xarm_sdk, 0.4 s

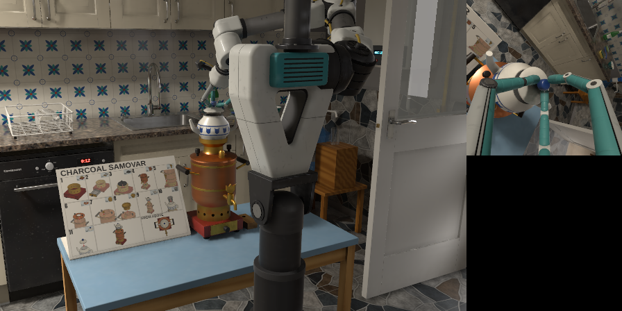R 623 -187 474, 74 -23 -64, 5 -92 39, 17, tips 0 -15 199, 12 7 199, -14 9 200. Base. Camera -771 620 698, 82 -52 -25, -54 -84 1
arm.set_servo_cartesian([623.4, -187.2, 474.1, 148.4, -41.7, 25.1])
arm.set_gripper_position(83)
arm.move_thumb(0.0, -15.1, 198.7)
arm.move_index(11.6, 6.6, 199.0)
arm.move_middle(-13.8, 8.6, 199.6)
base.move(0.0, 0.0, 0.0)

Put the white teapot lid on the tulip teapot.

arm.set_servo_cartesian([623.0, -186.6, 464.8, 149.8, -41.6, 24.2])
arm.set_gripper_position(10)
arm.move_thumb(0.0, -8.3, 197.1)
arm.move_index(2.7, 1.7, 196.0)
arm.move_middle(-3.0, 1.6, 195.5)
base.move(0.0, 0.1, 0.0)
